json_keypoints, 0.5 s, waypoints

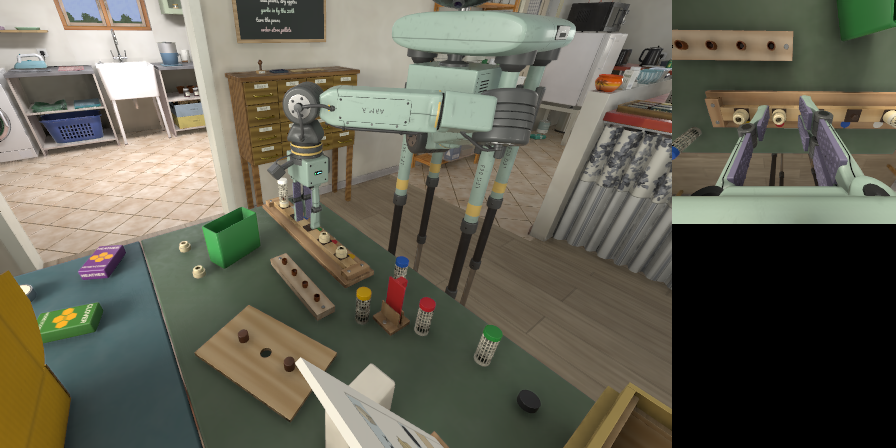R 672 -31 105, 0 0 -100, -18 -98 0, 38. Camera 1077 440 472, -61 -58 -53, -70 72 1
{"arm": {"points": [672.4, -30.9, 225.0, 677.7, -2.3, 105.0, 667.3, -59.0, 104.9]}}

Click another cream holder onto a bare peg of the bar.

{"arm": {"points": [842.1, -115.8, 254.6, 845.5, -86.7, 134.7, 838.6, -143.9, 134.5]}}
